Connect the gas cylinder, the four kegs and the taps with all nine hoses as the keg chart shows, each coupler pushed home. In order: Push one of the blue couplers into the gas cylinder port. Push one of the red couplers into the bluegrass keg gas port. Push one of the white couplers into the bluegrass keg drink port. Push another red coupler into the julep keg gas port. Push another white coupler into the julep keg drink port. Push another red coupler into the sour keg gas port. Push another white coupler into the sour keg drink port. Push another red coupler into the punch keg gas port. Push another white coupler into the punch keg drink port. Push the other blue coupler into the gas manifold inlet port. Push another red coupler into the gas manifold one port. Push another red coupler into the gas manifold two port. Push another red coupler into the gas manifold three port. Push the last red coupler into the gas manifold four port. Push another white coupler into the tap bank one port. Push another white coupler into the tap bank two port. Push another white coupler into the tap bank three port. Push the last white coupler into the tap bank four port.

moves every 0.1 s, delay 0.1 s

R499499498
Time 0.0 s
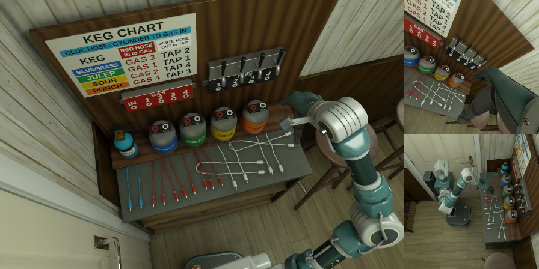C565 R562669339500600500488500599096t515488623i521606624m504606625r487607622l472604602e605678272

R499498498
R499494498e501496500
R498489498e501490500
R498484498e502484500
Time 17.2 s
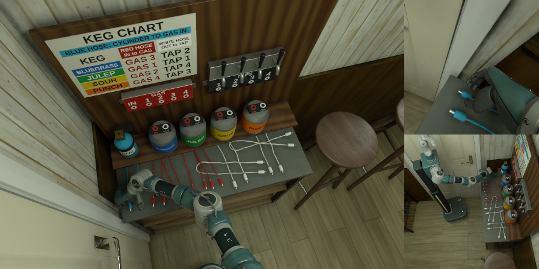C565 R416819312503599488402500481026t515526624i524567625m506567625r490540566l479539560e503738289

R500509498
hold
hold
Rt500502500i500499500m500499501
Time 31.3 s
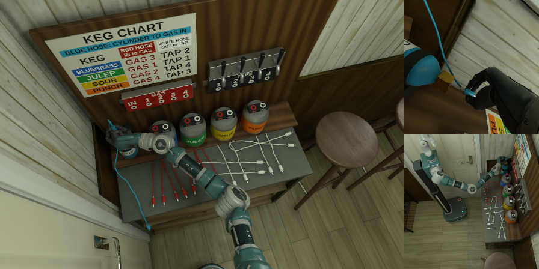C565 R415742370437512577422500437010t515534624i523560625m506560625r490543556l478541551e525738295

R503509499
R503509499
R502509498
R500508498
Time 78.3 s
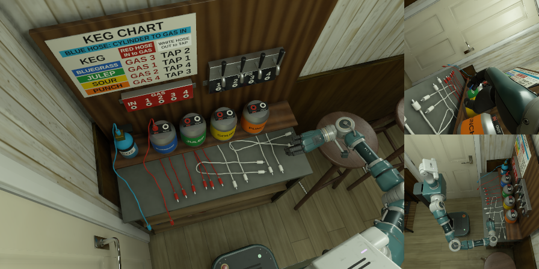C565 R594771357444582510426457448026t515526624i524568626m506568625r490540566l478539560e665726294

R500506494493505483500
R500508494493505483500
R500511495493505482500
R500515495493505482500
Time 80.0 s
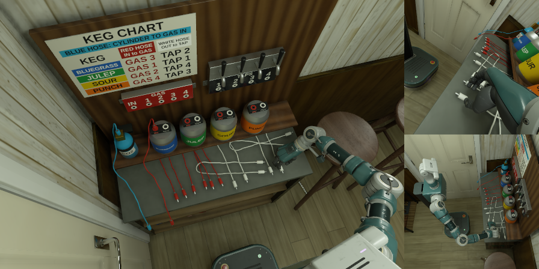C565 R596810355503599489404500471026t515526624i524568626m506568625r490540566l478539560e652732304

R500507498
R500516498
R500522498499500500500
R500521498
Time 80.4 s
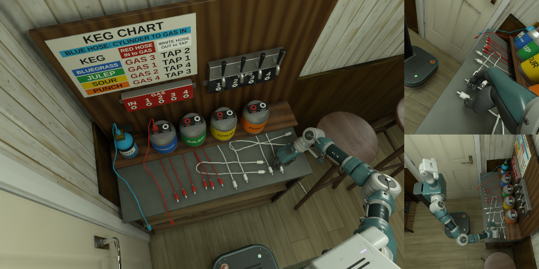C565 R596815355503599489404500471026t515526624i524568626m506568625r490540566l478539560e649735304

R499518498
R500513499
R499506499
R500502499
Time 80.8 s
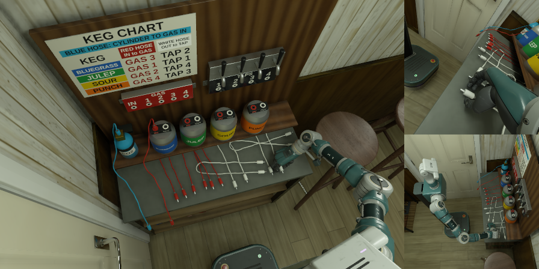C565 R596820355503599488404499471026t515526624i524568626m506567624r490540566l478539560e646737305

hold
hold
Rt500504500i500494500m500497501
hold
R501503499i500494500
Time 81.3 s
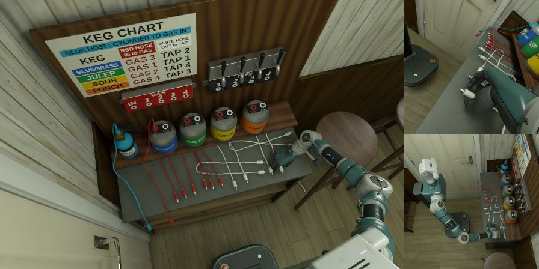C565 R596820355503599488404499471021t515529624i524563626m507566625r490540566l478539560e646737305

Rt500504501i500494500m500496501
R502503499i500494500
Rt500504500i500494500m500496501
Rt499500499i499499499m500495500
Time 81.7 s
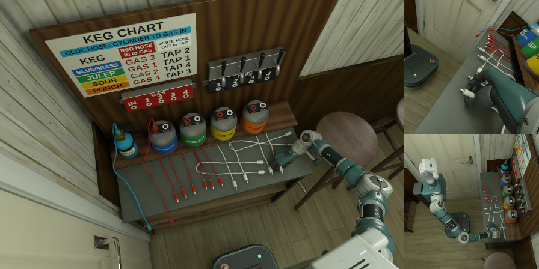C565 R596820355502599489404499471015t516531625i525558626m507563625r490540566l478539560e646737305

Rm500495500
Rm499495500
Rm499495500
hold
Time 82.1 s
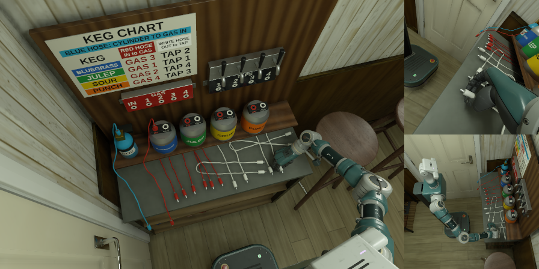C565 R595820355502599489404499471014t515530624i523559625m506559625r490540566l478539560e646738305

Rt501505499i500498500m500499500
Rt502516496i499493498m500495498r500500498l501500498
Rt503526491i498488496m499491496r500500497
Rt503527489i498487494m499488494l501501497
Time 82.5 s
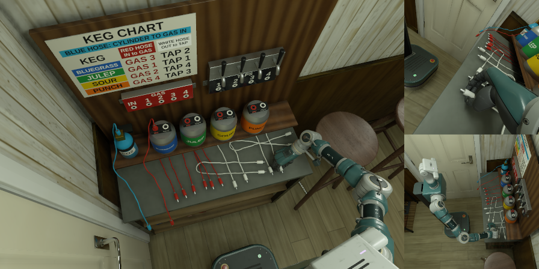C565 R596820355503599489404499471011t515533624i524558625m506558624r490540564l479539558e646738305

Rt503527489i497485494m499487494r500500497
Rt503526490r500500497l501501498
Rl500500498
Rr500500497l500500498
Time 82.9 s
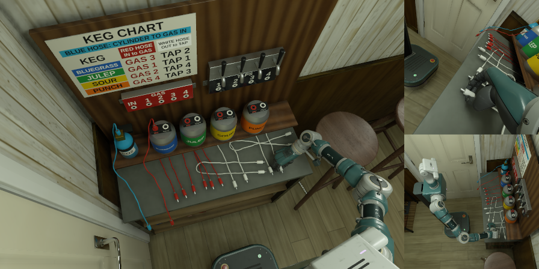C565 R596820355503599489404499471010t515533624i523558625m506558624r490540560l479540554e646738305

hold
Rr500501497l500501498
hold
hold
Rt502525490r500501498l500501498
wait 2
R501492498501499499500m499488495r500502499
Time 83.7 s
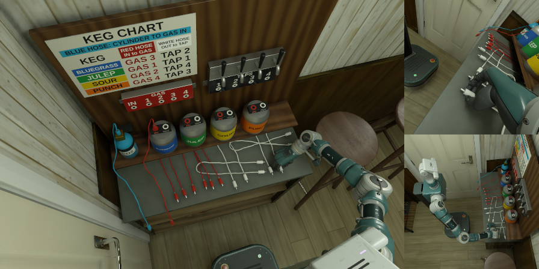C565 R596820355503599489404499471010t515533624i523558625m506558624r490542556l478542551e646738305

R501480497502497498500
R498468497506494497500
R496464496510490496500
R495467495512487496500
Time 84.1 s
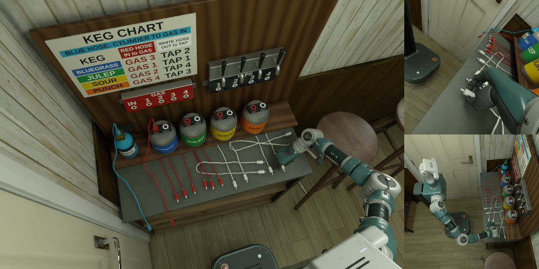C565 R596810354508600497407506463010t514533624i523558625m506558625r490543556l478542551e653732304

R495473495513486495500
R495480495513485495500
R495482496513485496500
R497482495513485499500
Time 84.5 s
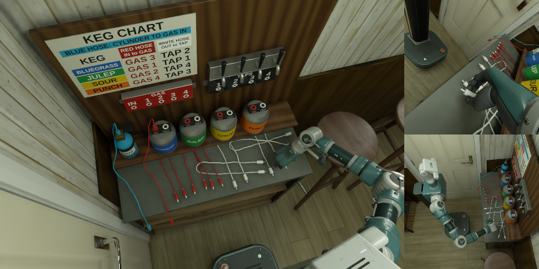C565 R594800354513597520419522446010t514533624i523558625m506558625r490543556l478542551e657726303

R498482495513485502500
R501482495512486506500
R502482495511486509500
R502483495510486511500
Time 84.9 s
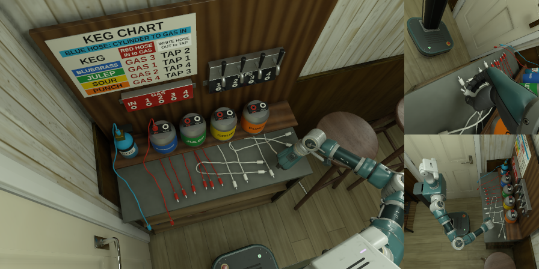C565 R594792353498593538429525434010t514533624i523558625m506558625r490543556l478542551e664721299

R502484496508487512500
R503485497507488514500
R504485498507488515500
R505486497506488516500
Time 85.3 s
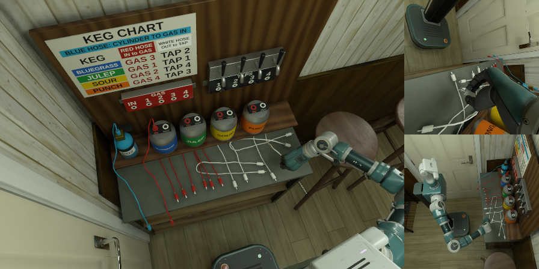C565 R594786352473585545437520425010t514533624i523558625m506558625r490543556l478542551e670717293

R505487497505488516500
R505488498505489517500
R504488499504489517500
R504487498504489517500
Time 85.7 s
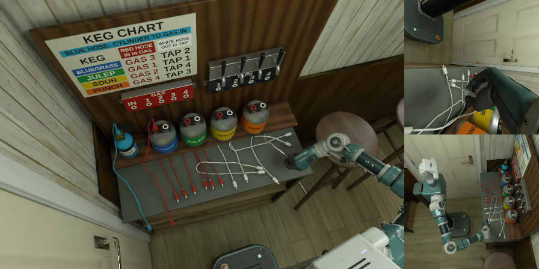C565 R596781352447573543446511416010t514533624i523558625m506558625r490543556l478542551e673716289

R504485499504489517500
R505479499504489517500
R504472500505490516500
R503466500505491514500
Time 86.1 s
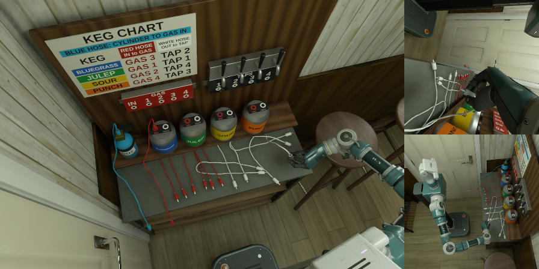C565 R597772351428558539456506410010t514533624i523558625m506558625r490543556l478542551e674716287

R501461500504492512500
R500459501503493509500
R500459502503495507500
R499458502503496505500t501525490m500487494
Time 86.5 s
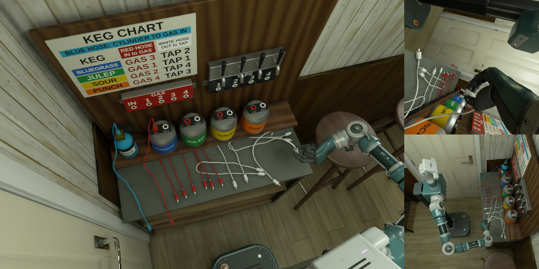C565 R597756352418545534464505407010t514533624i523558625m506558625r490543556l478542551e675714288

R499458501503497504500
R499458501503498502500
R499458501503498502500
R498457501
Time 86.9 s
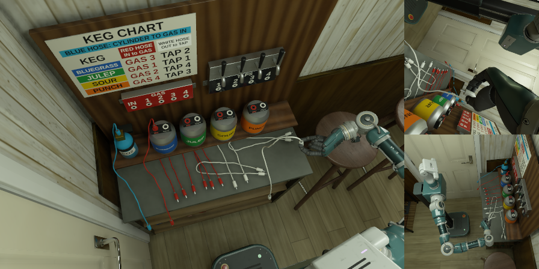C565 R597738353415541533467508406010t513533624i523557625m507559625r490543556l478542551e676710288

R498458501502499501500
R498457502502500500500
R498457502502500499500t504525490m498486493
R497457502502501499500
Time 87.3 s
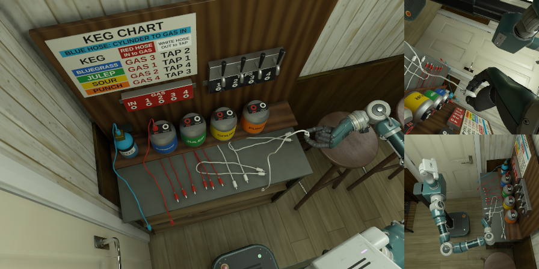C565 R596719355415540533468510406010t513533624i523557625m507559625r490543556l478542551e675706290

R497458501502501499500
R497457501502501498500
R497457501502501498500
R497457502502501498500
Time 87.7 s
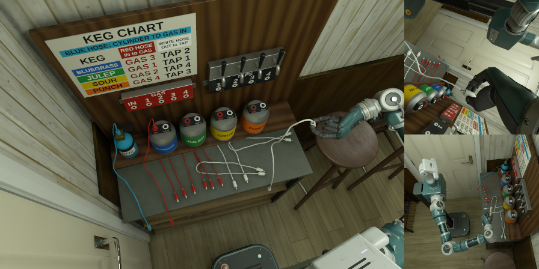C565 R596704356416542536467513407010t513533624i523557625m507559625r490543556l478542551e673704294

R497457502502501498500
R497457502502502497500
R497457501502502497500t505525490
R497457501502502497500
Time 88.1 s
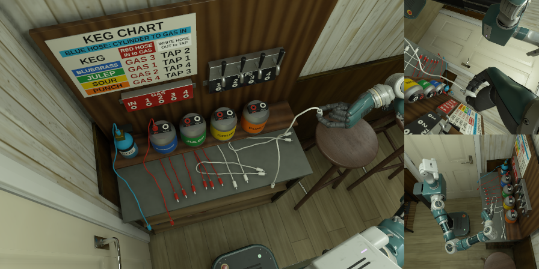C565 R595687357419544539465517408010t513533624i523557625m507559625r490543556l478542551e668701301

R497458501502502497500
R496460501502502496500
R496464501502502496500
R497477500
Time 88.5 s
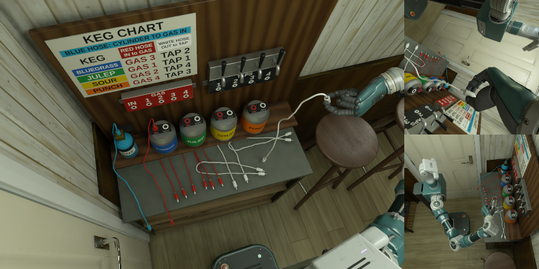C565 R594669359423547542464521409010t514533624i523557625m507558625r490543556l478542551e661695309

R499491498
hold
hold
hold
